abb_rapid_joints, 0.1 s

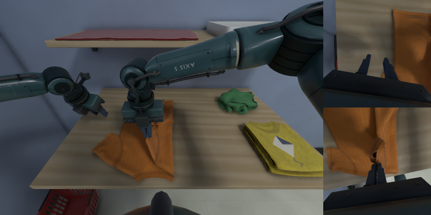R joints 115 3 -108 93 -66 76 -98, 392 46 879, 0 -5 -100, 0 -100 5, 4. L joints 110 59 -112 109 83 -61 38, 517 257 862, 41 -11 -90, -25 -97 1, 36. Torso joints 264. Base. Head 0 38. Camera 116 0 1204, 79 0 -62, 0 -100 0
T_ROB_R: MoveAbsJ [115.0,3.4,-108.2,93.5,-65.6,76.2,-97.7], vmax, fine, tool0;
T_ROB_R: g_MoveTo 4.2;
T_ROB_L: MoveAbsJ [109.7,59.4,-112.4,109.4,82.5,-60.7,37.8], vmax, fine, tool0;
T_ROB_L: g_MoveTo 35.9;
Set_torso [263.8];
Set_base [0.0,0.0,0.0];
Set_head [-0.1,38.0];

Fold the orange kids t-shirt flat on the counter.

T_ROB_R: MoveAbsJ [116.2,8.3,-107.6,97.4,-65.5,76.4,-98.5], vmax, fine, tool0;
T_ROB_R: g_MoveTo 0.0;
Set_base [-0.2,0.0,0.0];
Set_head [-0.1,37.9];
